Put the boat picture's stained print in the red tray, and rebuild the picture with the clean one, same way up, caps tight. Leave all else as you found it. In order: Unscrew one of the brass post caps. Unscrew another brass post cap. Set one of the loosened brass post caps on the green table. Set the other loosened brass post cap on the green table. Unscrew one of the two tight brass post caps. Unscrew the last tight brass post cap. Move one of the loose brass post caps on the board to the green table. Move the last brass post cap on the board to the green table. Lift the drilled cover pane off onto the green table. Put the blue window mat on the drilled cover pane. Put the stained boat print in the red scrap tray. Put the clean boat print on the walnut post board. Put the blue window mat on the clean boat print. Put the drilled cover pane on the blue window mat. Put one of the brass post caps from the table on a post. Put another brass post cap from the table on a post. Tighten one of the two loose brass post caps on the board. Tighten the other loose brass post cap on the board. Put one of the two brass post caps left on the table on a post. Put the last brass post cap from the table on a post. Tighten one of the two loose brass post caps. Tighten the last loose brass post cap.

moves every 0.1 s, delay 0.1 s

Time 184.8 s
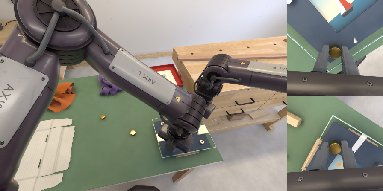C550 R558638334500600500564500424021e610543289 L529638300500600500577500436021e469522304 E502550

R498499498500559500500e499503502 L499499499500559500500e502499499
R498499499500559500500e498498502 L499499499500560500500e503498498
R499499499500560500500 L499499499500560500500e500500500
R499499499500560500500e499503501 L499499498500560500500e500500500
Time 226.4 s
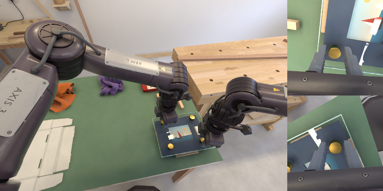C550 R563638307500600500494500400031e622544274 L524638328500600500537500407031e458537312 E502550

R499499499500441500500e498496502 L499499499500442500500e501507501
R499499499501441500500 L499500499501441501500e505498499
R499499499501441500500 L499499498501441501500e504498499
R500499499500441500500 L499499498500441500500e501501500
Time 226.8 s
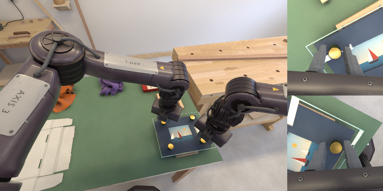C550 R563638307500600500574500433031e622543274 L523638328499600500596500471031e457541312 E502550

R499499499500440500500 L499499499500441499500e501501500
R499499500500440500500 L499499500500441500500e501501500
R499499499500441499500 L499499499500441500500e502503500
R499499499500441500500 L499499499501440500500e501501500
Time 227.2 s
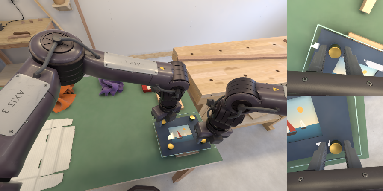C550 R563638307500600500599500516031e622541274 L523638328500600499583501556031e457541312 E502550

R499500499500441500500 L499500499501440500500e502503500
R499499499500441500500 L499500499500441500500e501501500
R499499499500440500500 L499499499500441500500e504498499
R499499499500441500500 L499499499500441500500e501501500
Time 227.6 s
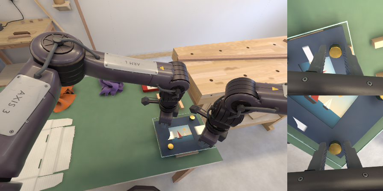C550 R563638307500600500550500587031e621539275 L524638328500600500507500600031e457541313 E502550

R499499499500441500500 L499499498500441500500e501501500
R499499499500441500500 L499499499500440500500
R499500499500445500469 L499499499500445500469e500511501
R499499499500465500500 L498500499500466500500
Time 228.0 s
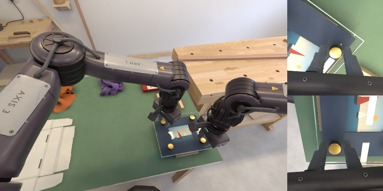C550 R563638307500600500463500593031e621537275 L524638328500600500427500568031e456542313 E502550

L498500499500488500500
hold
hold
R499499500501500500500 L500499499
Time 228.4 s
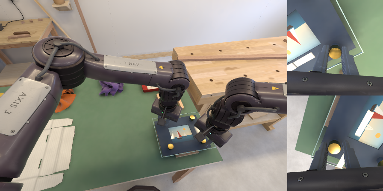C550 R563638307500600499437501577022e621537275 L523638328499600499409500542022e456544313 E502550

hold
hold
R499499500500525500500 L500499499500525500500
R499499500500550500500e500503501 L500499499500550500500
R499499499501559500500 L500499499500559499500
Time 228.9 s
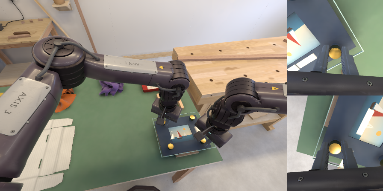C550 R563638307500600500449500586022e621537275 L523638328499600499417500555022e456543313 E502550

R499499499501559500500 L500499498500560499500e508482496
R499499499500559500500 L500499498500559500500
R498499499500559500500e499503502 L500499498500559500500
R498499499501560500500 L500499498500560500500
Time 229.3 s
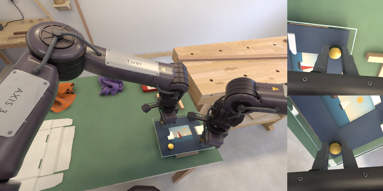C550 R563638307500600500534500594022e622540274 L523638328499600500490500600022e459536311 E502550

R498499499501559500500 L500499498500560500500e511482493
R498499499500559500500 L500499498499559500500
R498499499500559500500 L500499498499559500500
R498499499501559500500e500503500 L500499498499560500500e507492495
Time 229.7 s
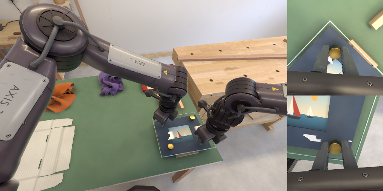C550 R563638307500600500595500532022e622541274 L523639328499600500572500570022e463528308 E502550

R498499499501559500500 L500499498500559500500e503498498
R498499499500560500500 L500499498500559500500e502501500
R498499499500560500500 L500499498499559500500e501503501
R498499499500559500500 L499499498499559500500e501504501
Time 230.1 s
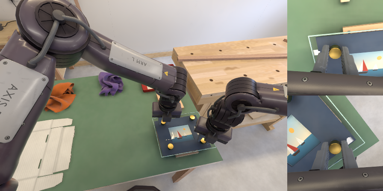C550 R563638307500600500584500446022e622543274 L523638328499600500599501487022e464526307 E502550

R498499499500559500500 L499499498499559500500e500503501
R498499499501559500500 L499499498500560500500e502499499
R498499499501559500500 L499499498499559499500e503499499
R498499499500559500500 L499499498499559500500e502502500
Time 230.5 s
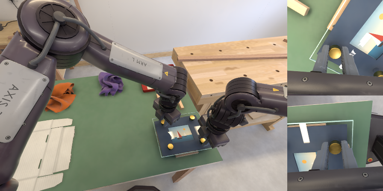C550 R563638307501600500511500401022e622544274 L523639328499600500552501415022e464526307 E502550

R498499500500560500500 L499499498500560500500e501503501
R499499500500561500500 L500499498500561500500e500504501
R499500499501561500500 L500499497499561500500e500504501
R500500498501560500500 L499499497499560500500
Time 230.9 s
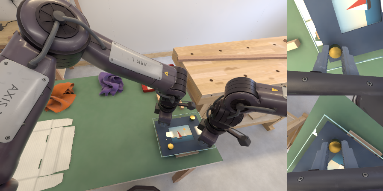C550 R563638307500600500430500429022e623545274 L524638328500600500467500406022e464526307 E502550

R499500498500556501500 L498499498500556500500
R499500498500536501500 L498499498500536500500
R498499498500514500500
hold
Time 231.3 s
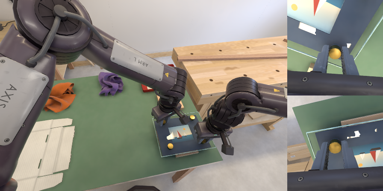C550 R563638307500600500400500495022e623547273 L523638328500600500412500453022e466522306 E502550

hold
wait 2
R498499499500500500510 L498499499500501500510
R498499499500500500509
hold
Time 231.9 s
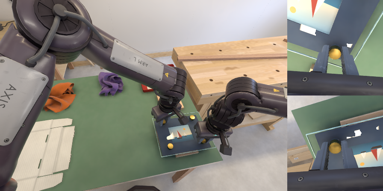C550 R563638307500600500400500498022e623547273 L523638328500600500411500455021e466522305 E502550

hold
hold
hold
R500500499500487500500e499496502 L500499499500487500500e493515508
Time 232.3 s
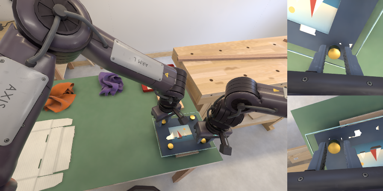C550 R563638307500600500400500498031e623547273 L523638328500600500411500455031e466522305 E502550

R500500499500463500500 L500500499500464500500
R499499500500447500500 L499500500500448500500
R499499499500443500500 L499499500500443500500
R499499499500443499500e499495503 L499499499500442500500
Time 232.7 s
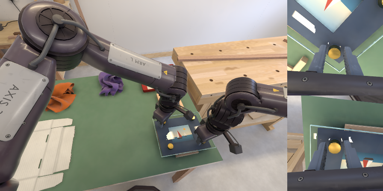C550 R563638307500600500412500453031e623546273 L523638328500600500440499420031e462529309 E502550

R499499498500443499500 L499499499501442500500
R499499499500442500500 L499499499501443500500
R499500499500442500500e499496501 L499500499500443500500e498515503
R499499499500455500469 L499500499500455500469
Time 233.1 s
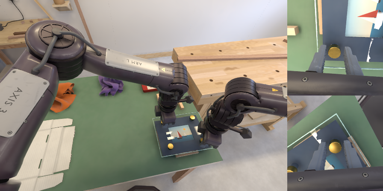C550 R563638307500600500479500402031e623545274 L523638328500600500523500403031e458537312 E502550

R499498499500478500500 L499499499500478500500
R499499499
hold
hold
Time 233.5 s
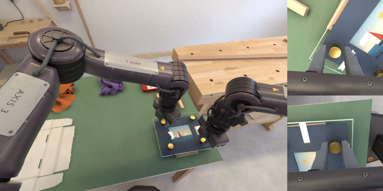C550 R563638307500600499520499402022e622544274 L523638328500600499560500420026e457539312 E502550

hold
R499499500501513500500 L500500498500514500500
R499499500501537500500 L500500498500537500500
R499499500501554500500 L500500498500553500500
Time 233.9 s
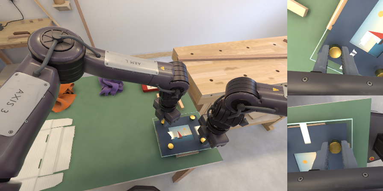C550 R563638307500600500513500401022e623544274 L523638329499600500554500416022e458539312 E502550

R499499500500558500500e500501501 L500499498500558499500
R499500499500558500500 L500499497500559499500
R499500499500559500500 L499499497499559500500
R500500498500559500500 L498499497499560500500
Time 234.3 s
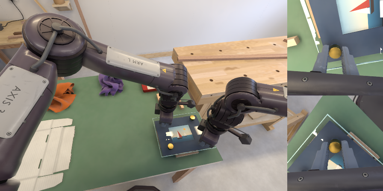C550 R563638307500600500437500423022e623546273 L524638328500600500476500403022e460532310 E502550

R499499498500559500500e500501501 L499499498500560500500e509488494
R499499498500546500500 L498499498500546500500
R498499499500523500500 L498499499500522500500
hold
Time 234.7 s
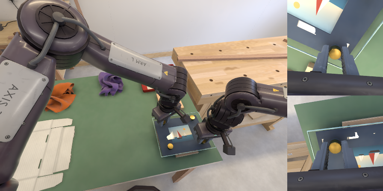C550 R563638307500600500400500492022e623547273 L523638328500600500413500450022e463526308 E502550

hold
L498499499500501500500
hold
R498499499500500500510 L498499499500501500510
R498499499500500500509
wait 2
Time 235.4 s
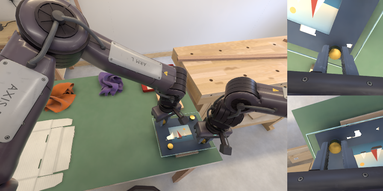C550 R563638307500600500400500498022e623547273 L523638328500600500411500455021e463526307 E502550

hold
hold
hold
hold
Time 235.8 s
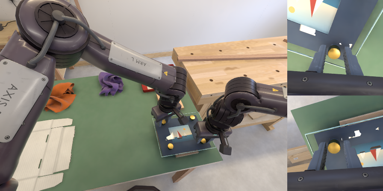C550 R563638307500600500400500498031e623547273 L523638328500600500411500455031e464526307 E502550

R500497499 L500497499
R500492499e501493499 L500492499
R502482499500500500540e500487497 L496482499500500500540
R506471499500500500540e502480491 L491471499500500500540
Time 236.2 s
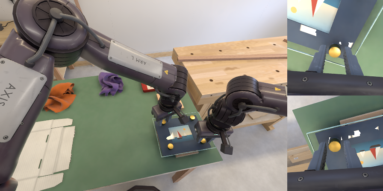C550 R563636307500600500400500498031e623546273 L523636328500600500411500455031e464525307 E502550

R514462498500500500540e506477481 L483463500500500500540
R522457497500500500540e509478472 L476457500500500500540
R525459497500500500535e509485471 L473458500500500500540
R523464498e505483475 L475464499500500500527
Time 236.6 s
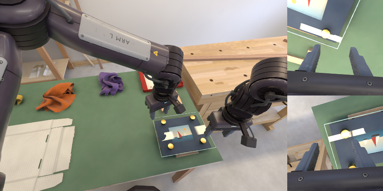C550 R571619307500600500400500498066e626536264 L516619329500600500411500455060e455514304 E502550

R521469499e501478479 L478470500
R516475500e499480484 L482476500
R511481499e498484489 L487482500
R506489499e498489495 L492490500
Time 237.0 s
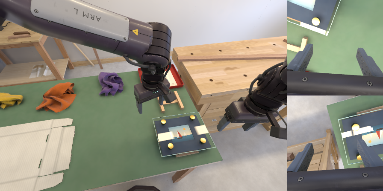C550 R579607307499600500400499498080e628529254 L507607329500600500411500455080e444506300 E502550

hold
hold
hold
R499499499
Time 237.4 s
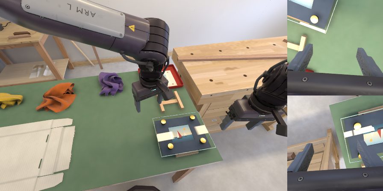C550 R580606307500600500400500498080e628527252 L506606329500600500411500455080e443505299 E502550

hold
hold
hold
hold
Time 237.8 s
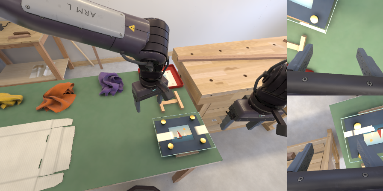C550 R580606307500600500400500498080e628527252 L506606329500600500411500455080e443505299 E502550

hold
hold
hold
hold
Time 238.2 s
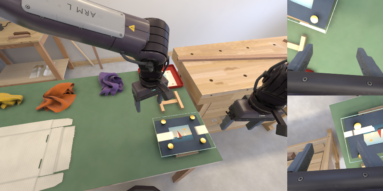C550 R580606307500600500400500498080e628527252 L506606329500600500411500455080e443505299 E502550

done
